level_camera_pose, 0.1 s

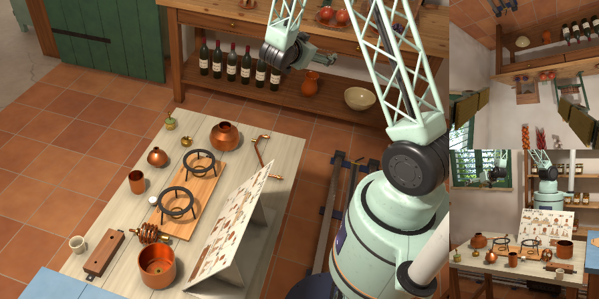R 369 753 1342, 55 35 76, -74 -20 64, 146. Camera 1195, 2 70 72, 100 -3 0
R592688585555535576426480564146

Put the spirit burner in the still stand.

R581696584559548565441470575136
